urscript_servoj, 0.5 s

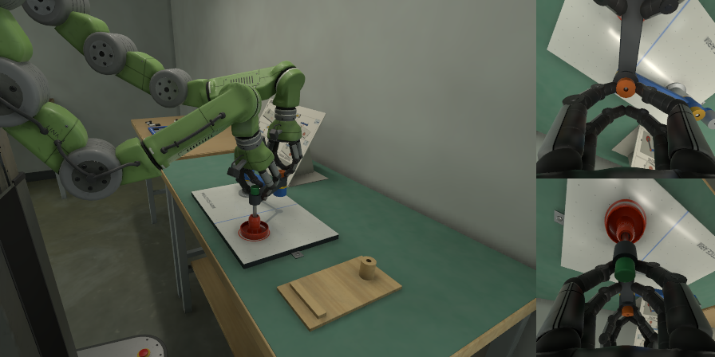R joints -6 -1 23 96 150 122 17, 531 -95 131, 28 25 -93, -66 75 1, 19, tips 19 -17 147, 18 18 147, -18 15 146, -18 -14 146. L joints -21 46 4 52 135 127 112, 624 -8 146, 0 0 -100, -72 70 0, 20, tips 18 18 147, 18 -18 146, -18 -6 142, -18 6 142. Torso joints 833. Base. Camera 311 -795 461, 30 88 -38, 95 -31 2
servoj([-0.1064, -0.0176, 0.3941, 1.6689, 2.6250, 2.1379, 0.2886]) # right
rq_move(216) # right
set_thumb([0.019, -0.017, 0.147]) # right
set_index([0.018, 0.018, 0.147]) # right
set_middle([-0.018, 0.015, 0.146]) # right
set_ring([-0.018, -0.014, 0.146]) # right
servoj([-0.3640, 0.8053, 0.0615, 0.9112, 2.3497, 2.2211, 1.9467]) # left
rq_move(215) # left
set_thumb([0.018, 0.018, 0.147]) # left
set_index([0.018, -0.018, 0.146]) # left
set_middle([-0.018, -0.006, 0.142]) # left
set_ring([-0.018, 0.006, 0.142]) # left
set_torso([0.833])
set_base([0.000, 0.000, 0.0000])

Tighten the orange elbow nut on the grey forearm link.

servoj([-0.1025, -0.0232, 0.4044, 1.6819, 2.6202, 2.1522, 0.2867]) # right
rq_move(246) # right
set_thumb([0.019, 0.009, 0.135]) # right
set_index([0.018, -0.020, 0.128]) # right
set_middle([-0.018, -0.023, 0.119]) # right
set_ring([-0.019, 0.022, 0.123]) # right
servoj([-0.3914, 0.8373, 0.0946, 0.8156, 2.3913, 2.1618, 0.8174]) # left
rq_move(242) # left
set_thumb([0.019, 0.015, 0.145]) # left
set_index([0.018, -0.015, 0.145]) # left
set_middle([-0.018, -0.015, 0.145]) # left
set_ring([-0.018, 0.016, 0.145]) # left
set_torso([0.829])
set_base([0.000, 0.000, -0.0002])
